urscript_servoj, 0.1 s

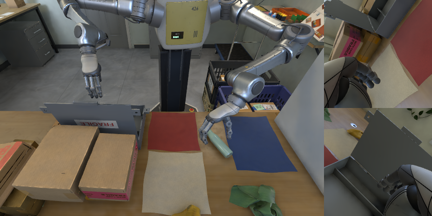R joints -67 88 44 144 50 -45 53, 385 -469 218, 0 1 -100, 100 0 0, 104, tips 9 -10 133, 25 112 135, 7 113 135, -11 113 131. L joints 74 42 -83 100 66 -35 -19, 692 -2 137, 43 0 -90, 4 100 2, 84, tips 11 -2 134, 25 -101 136, 6 -101 135, -11 -102 131. Torso joints 701. Base. Camera 1056 -273 682, -72 10 -69, 15 99 -1
servoj([-1.1610, 1.5378, 0.7653, 2.5142, 0.8712, -0.7804, 0.9234]) # right
rq_move(0) # right
set_thumb([0.009, -0.010, 0.133]) # right
set_index([0.025, 0.112, 0.135]) # right
set_middle([0.007, 0.113, 0.135]) # right
set_ring([-0.011, 0.113, 0.131]) # right
servoj([1.2860, 0.7320, -1.4419, 1.7454, 1.1606, -0.6088, -0.3317]) # left
rq_move(50) # left
set_thumb([0.011, -0.002, 0.134]) # left
set_index([0.025, -0.101, 0.136]) # left
set_middle([0.006, -0.101, 0.135]) # left
set_ring([-0.011, -0.102, 0.131]) # left
set_torso([0.701])
set_base([0.000, 0.000, 0.0000])

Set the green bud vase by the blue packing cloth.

servoj([-1.1632, 1.5360, 0.7764, 2.5148, 0.8820, -0.7843, 0.9176]) # right
servoj([1.2624, 0.7719, -1.3883, 1.7440, 1.3297, -0.6873, -0.2143]) # left
rq_move(49) # left
set_thumb([0.011, -0.001, 0.134]) # left
set_torso([0.699])
set_base([0.000, 0.000, 0.0002])
